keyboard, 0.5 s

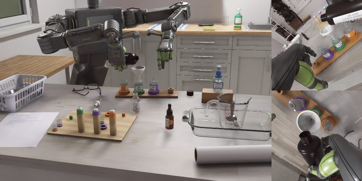R -63 350 1491, 17 32 93, -4 95 -32, 48, tips 16 16 124, 22 79 125, 4 80 126, -13 76 122, -28 72 109. L 114 398 1508, -4 98 -20, 24 21 95, 54, tips 15 0 125, 15 -94 126, 6 -43 74, -10 -40 66, -21 -39 60. Base. Camera 512, -1 32 95, 100 3 0

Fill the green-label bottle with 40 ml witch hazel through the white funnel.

R> a1 s1 x14 L> a1 s1 x1
